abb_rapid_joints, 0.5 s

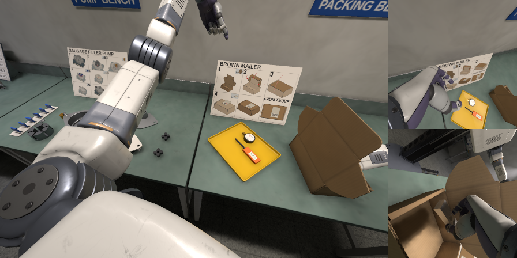R joints 67 35 -56 49 -66 100 43, 620 -235 104, 26 46 -85, -78 62 9, 12, tips 15 29 124, 15 67 125, 6 45 63, -10 43 56, -22 42 51. L joints 97 24 -24 33 54 -102 40, 716 294 425, -13 -69 -71, -86 -28 42, 32, tips 15 -14 125, 15 -80 125, 6 -43 74, -10 -40 66, -21 -39 60. Torso joints 728. Base. Head 34 47. Camera 117 44 579, 56 37 -74, 55 -83 0
T_ROB_R: MoveAbsJ [66.5,35.1,-55.6,49.4,-66.2,100.3,42.6], vmax, fine, tool0;
T_ROB_R: g_MoveTo 11.7;
T_ROB_R: Set_thumb [14.8,29.1,123.5];
T_ROB_R: Set_index [15.2,67.0,124.9];
T_ROB_R: Set_middle [6.5,44.7,62.7];
T_ROB_R: Set_ring [-10.0,43.0,55.8];
T_ROB_R: Set_little [-21.7,41.9,50.6];
T_ROB_L: MoveAbsJ [96.6,23.9,-23.9,33.4,53.7,-102.3,40.4], vmax, fine, tool0;
T_ROB_L: g_MoveTo 32.4;
T_ROB_L: Set_thumb [15.3,-14.0,124.6];
T_ROB_L: Set_index [15.0,-79.5,125.4];
T_ROB_L: Set_middle [6.1,-43.3,74.2];
T_ROB_L: Set_ring [-9.6,-40.2,66.4];
T_ROB_L: Set_little [-20.7,-39.2,59.6];
Set_torso [728.4];
Set_base [0.0,0.0,0.0];
Set_head [33.6,47.4];

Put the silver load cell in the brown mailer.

T_ROB_R: MoveAbsJ [65.1,34.5,-56.0,47.9,-66.9,99.2,40.4], vmax, fine, tool0;
T_ROB_R: g_MoveTo 0.0;
T_ROB_R: Set_thumb [19.9,68.2,104.5];
T_ROB_R: Set_index [23.0,26.1,103.0];
T_ROB_R: Set_middle [6.5,44.7,62.6];
T_ROB_R: Set_ring [-10.1,43.3,55.7];
T_ROB_R: Set_little [-21.3,41.9,50.5];
T_ROB_L: g_MoveTo 32.1;
T_ROB_L: Set_thumb [15.4,-14.1,124.5];
T_ROB_L: Set_index [15.4,-79.5,125.3];
T_ROB_L: Set_middle [6.8,-43.3,74.3];
T_ROB_L: Set_ring [-9.7,-40.0,66.8];
T_ROB_L: Set_little [-20.4,-39.2,59.7];
